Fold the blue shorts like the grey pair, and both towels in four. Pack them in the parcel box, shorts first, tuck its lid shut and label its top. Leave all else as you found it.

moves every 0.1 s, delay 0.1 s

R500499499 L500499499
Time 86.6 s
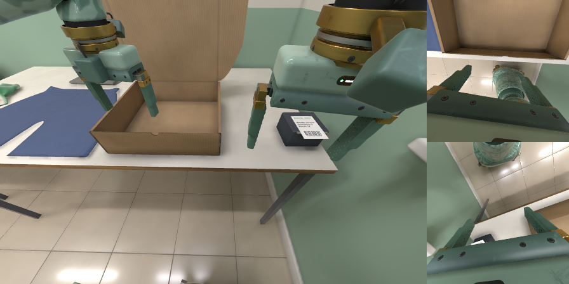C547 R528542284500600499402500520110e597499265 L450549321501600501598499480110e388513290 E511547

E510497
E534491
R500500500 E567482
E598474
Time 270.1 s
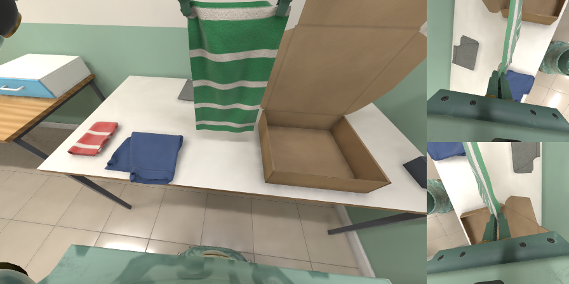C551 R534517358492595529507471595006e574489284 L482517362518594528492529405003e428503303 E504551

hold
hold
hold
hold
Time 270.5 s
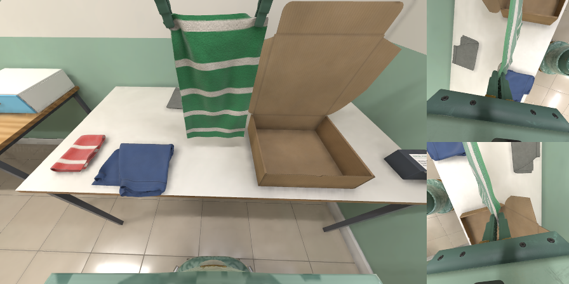C549 R525518360490595529500471596006e570489289 L473518360516594529499529404003e423503298 E500549

hold
hold
hold
hold
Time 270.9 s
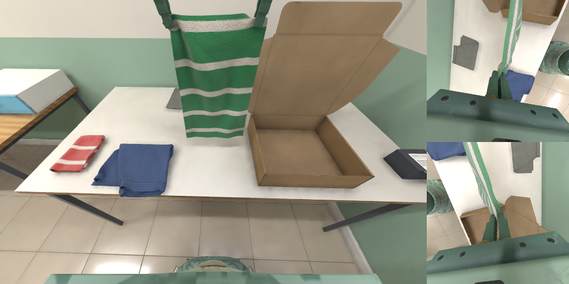C549 R524518360490595529500471596006e570489289 L472518360516594529499529404003e423503297 E500549

hold
hold
hold
hold
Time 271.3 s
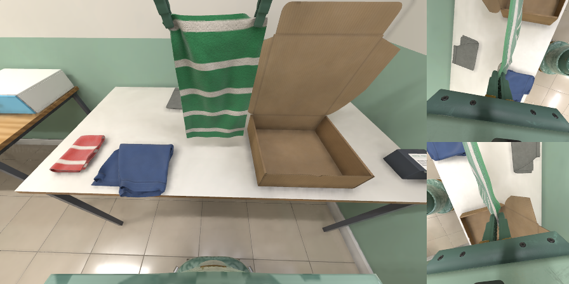C549 R524518360490595529500471596006e570489289 L472518360516594529499529404003e423503297 E500549

hold
R498501481 L498501481
R496502462 L496502463499500500500
R496501454499500500500 L495502455
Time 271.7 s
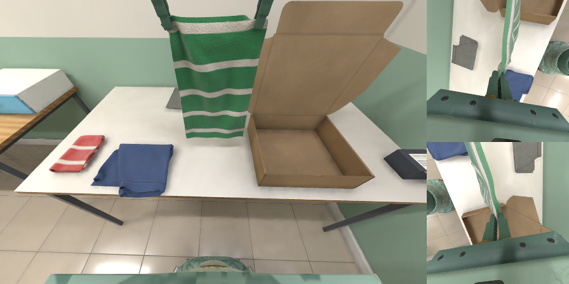C549 R524519355490595529500471596006e573489287 L472518354516594530500530405003e420503296 E500549

R496502456 L495503456498500500500
R496504461 L495505461
R496505464498500501500 L496506465497500500500
R496505465 L496505466
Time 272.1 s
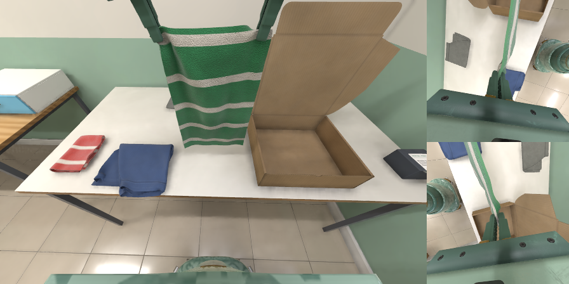C549 R522520337490595528500471596006e584486281 L470520337516594529500529404003e407502291 E500549

R497505466 L497505467498500500500
R497506469 L497506470498500501500
R497506473498500500500 L497507474
R498507478 L497508477498500500500
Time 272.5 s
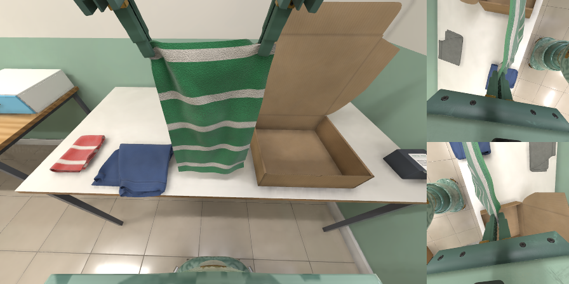C549 R521523324490596528501472596006e590486278 L469522324515595527499528404003e400501287 E500549

R498507480 L498507480
R498507483499500500500 L498507484498500500500
R499507487 L499507487
R499508491498500500500 L499508491
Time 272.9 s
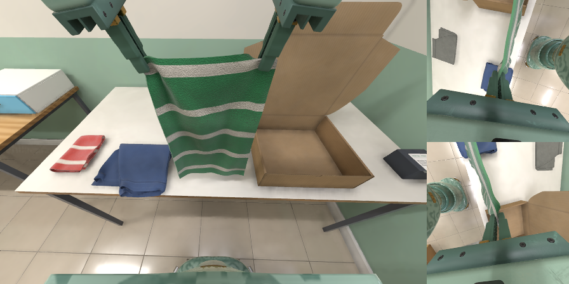C549 R520526316490596526501473596006e593486276 L468525317515595526499526403003e396501284 E500549

R499508494 L499508494499500500500
R499509497 L500509497
R500511500 L500511500
R501513501 L500513501
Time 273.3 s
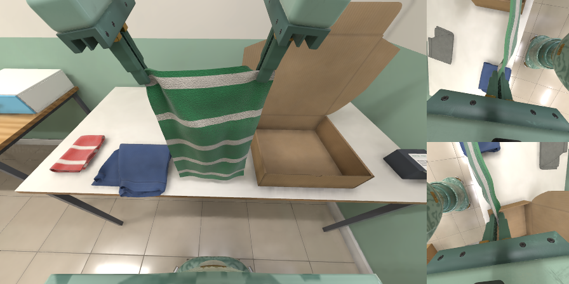C549 R520530314490596525501475597006e593487277 L468530314515596525499525403003e394503283 E500549

R500514502 L500514502
R500514503 L500513502
R500513503 L500513503
R500511503 L500512503
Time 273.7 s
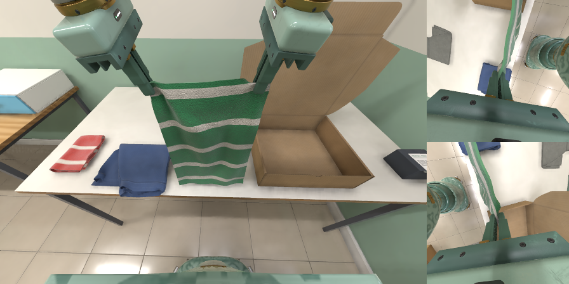C549 R520535315490596525501475597006e594490279 L468535315515596524499525403003e393506285 E500549

R500510504 L500510503
R500508504 L500507504
R500506505501500500500 L500506506501500500500
R500505508 L500505508
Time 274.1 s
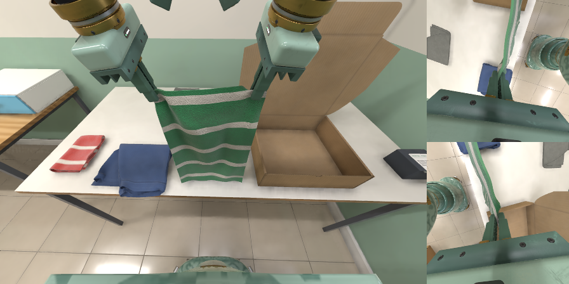C549 R520540317490596525501475597006e595492281 L468540317515596524499525403003e393509286 E500549

R500505509501500500500 L500505509501500500500
R501504511502500500500 L500505511501500500500
R501504513 L500504513
R500504514501500500500 L501503514501500500500
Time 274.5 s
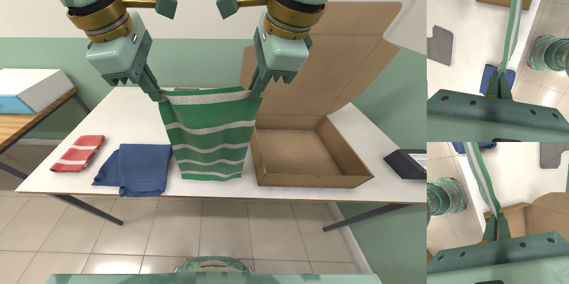C549 R520542321490596527501473596006e594493282 L468543321515595526499526404003e394512288 E500549

R500503515501500500500 L501503515502500500500
R500502517502500500500 L500502516e503509506
R500502517 L500502517501500500500
R500501518501500500500 L500501519502500500500
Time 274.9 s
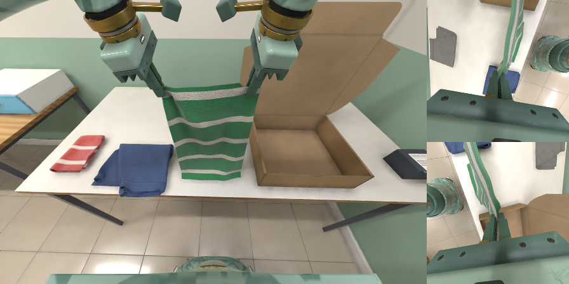C549 R520544328490595528501472596006e593495285 L468544328515595527499528404003e395515290 E500549

R501500518501500500500 L500500518
R501500511 L500500511
R500500503501500500500
R500499499
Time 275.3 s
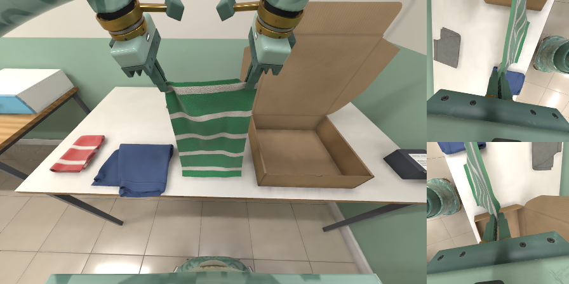C549 R520545335490595529501471596006e591496286 L468545336515595529499529404003e397517292 E500549

hold
hold
hold
hold
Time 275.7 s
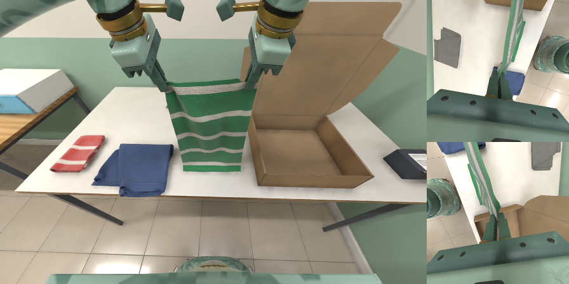C549 R520545335490595530501470595006e591496286 L468545336515594529499529404003e397517292 E500549

hold
hold
hold
hold
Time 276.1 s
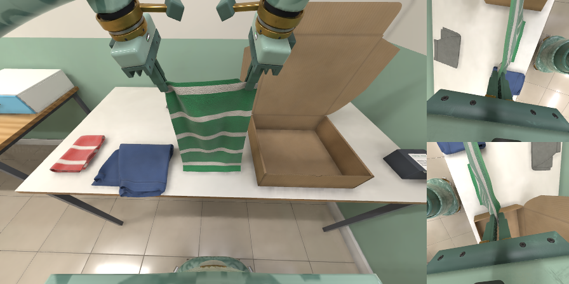C549 R520545335490595530501470595006e591496286 L468545336515594529499529404003e397517292 E500549

hold
hold
hold
hold
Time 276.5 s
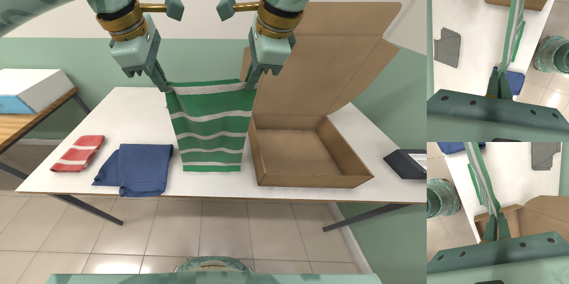C549 R520545335490595530501470595006e591496286 L468545336515594529499529404003e397517292 E500549

hold
hold
hold
hold
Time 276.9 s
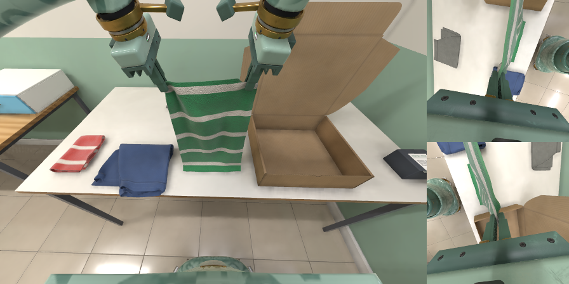C549 R520545335490595530501470595006e591496286 L468545336515594529499529404003e397517292 E500549

hold
hold
hold
hold
hold
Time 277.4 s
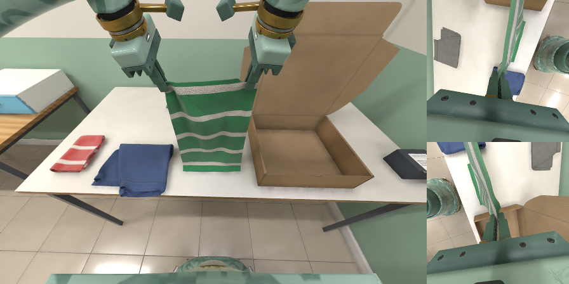C549 R520545335490595530501470595006e591496286 L468545336515594529499529404003e397517292 E500549

hold
hold
R500505509 L500505508
R500511518501500499500 L500510517501499501500
R500514522 L500513522
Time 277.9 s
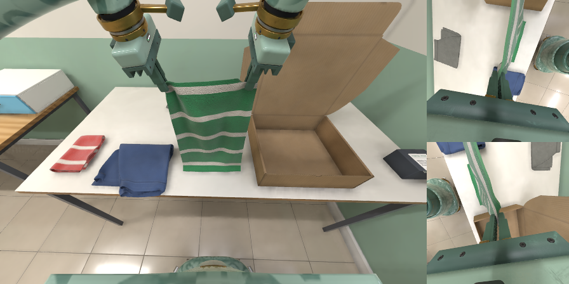C549 R520545337490595530501470595006e590497288 L468546337515594529499529404003e398518293 E500549

R501513521501500499500 L501514522502500501500
R501514519502500498500 L501514520502500501500
R500514519 L500514519502499501500
R500515519502501499500 L500515519502499501500
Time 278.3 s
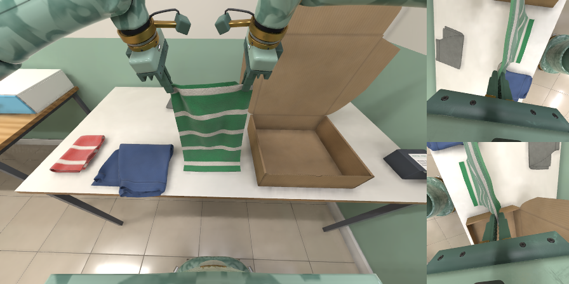C549 R520552346492595531500469595006e587500291 L468552346513594530499531405003e401523296 E500549

R501516519 L500515519
R501515519502500499500 L500516518502500501500
R500516518 L500516518
R500517517502500499500 L501517518502499501500
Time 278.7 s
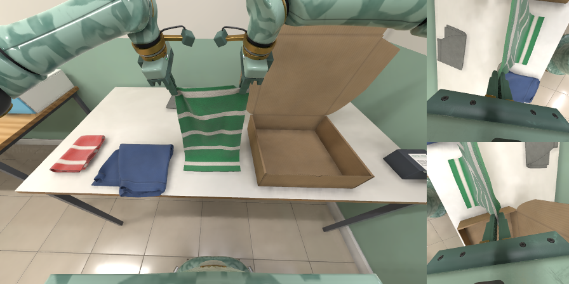C549 R521559355494594533501467594006e584505295 L468559355512594532499532405003e404528299 E500549

R501517518502501499500 L501517518502499501500
R500517519502501499500 L500518518502500501500
R500518519503500499500 L500518519503500501500
R500520520503500499500 L500519520504499501500
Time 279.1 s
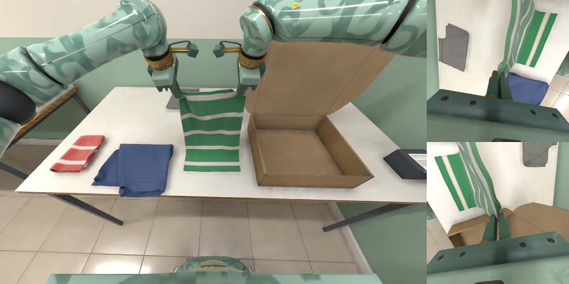C549 R521566362495594534501466594006e579510298 L468566362510594534499534406003e408533301 E500549

R500520520503501498500 L501520520503499501500
R501520520503501498500 L501521520503499501500
R500521519503500499500 L500521520504500501500
R500522517503500499500 L500521517504500501500
